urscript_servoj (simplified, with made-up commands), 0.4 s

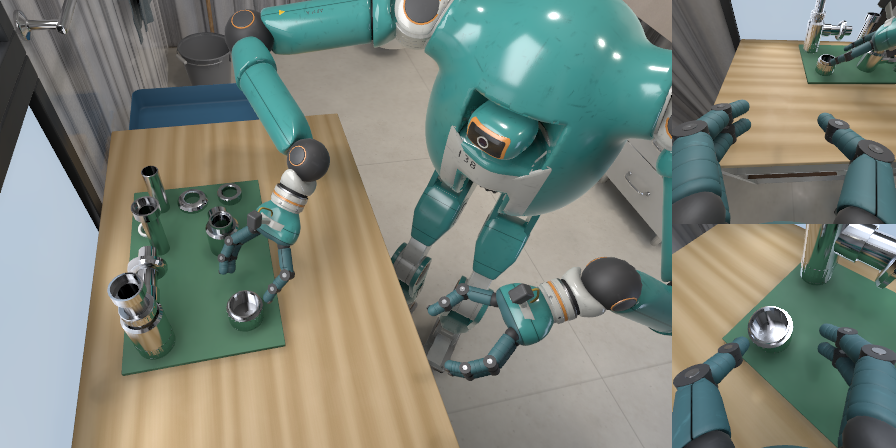R joints 65 73 -62 121 -154 65 -9, 560 -257 832, 71 -2 -71, -3 -100 0, 78, tips 0 -48 145, 12 47 146, -12 47 146. L joints 34 37 -14 129 -134 61 -89, 497 76 905, 60 -65 -47, -74 -68 -1, 75, tips 0 47 145, 12 -46 146, -12 -46 146. Torso joints 432. Base. Camera 853 57 1508, -56 -30 -77, -55 83 7
right: servoj([1.1341, 1.2679, -1.0871, 2.1128, -2.6810, 1.1344, -0.1573])
right: rq_move(98)
right: set_thumb([0.000, -0.048, 0.145])
right: set_index([0.012, 0.047, 0.146])
right: set_middle([-0.012, 0.047, 0.146])
left: servoj([0.5892, 0.6400, -0.2527, 2.2444, -2.3465, 1.0690, -1.5601])
left: rq_move(103)
left: set_thumb([0.000, 0.047, 0.145])
left: set_index([0.012, -0.046, 0.146])
left: set_middle([-0.012, -0.046, 0.146])
set_torso([0.432])
set_base([0.000, 0.000, 0.0000])

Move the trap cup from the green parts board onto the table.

right: servoj([1.1663, 1.2627, -1.1154, 2.1190, -2.6791, 1.1384, -0.1480])
right: set_index([0.012, 0.047, 0.147])
right: set_middle([-0.012, 0.047, 0.147])
left: servoj([0.5926, 0.6411, -0.2501, 2.2475, -2.3455, 1.0723, -1.5578])
left: rq_move(102)
left: set_thumb([0.000, 0.047, 0.146])
set_torso([0.431])
